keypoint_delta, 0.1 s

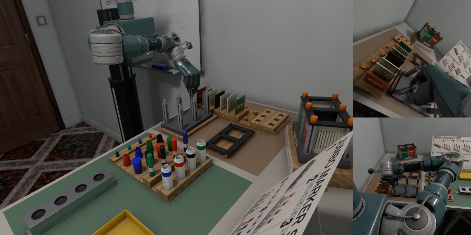R 38 372 961, -3 100 -1, 72 2 -70, 4, tips 15 32 124, 16 59 125, 7 44 64, -10 42 57, -22 41 52. Base. Camera 490, -4 46 89, 100 8 0

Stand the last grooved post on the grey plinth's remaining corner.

R499506498504500500498500506t501508497i501492498m500500500r500500500l500500500
